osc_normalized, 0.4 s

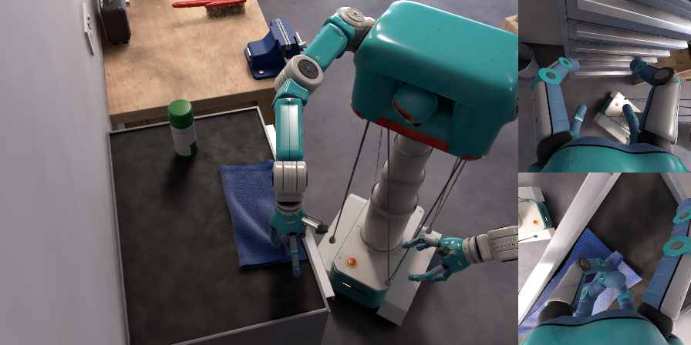R 652 -117 1017, 16 13 -98, 64 -77 0, 0, tips 0 3 115, 97 0 107, 0 14 126, 18 0 80. L 507 162 971, 24 -70 -67, -10 -70 70, 91, tips 0 52 123, 52 0 123, 0 -52 123, -52 0 123. Camera 1237 147 2109, -53 -31 -79, -51 86 0

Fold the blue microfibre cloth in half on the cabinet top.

[-0.039, 0.095, -0.101, -0.010, 0.012, 0.072, 1.00, 0.000, 0.000, 0.000, 0.000, 0.000, 0.000, 0.000, 0.000, 0.000, 0.000, 0.000, 0.000, 0.000, 0.000, 0.000, 0.000, 0.000, 0.000, -0.45, 0.000, 0.000, 0.000, 0.000, 0.000, 0.000, 0.000, 0.000, 0.000, 0.000, 0.000, 0.000]
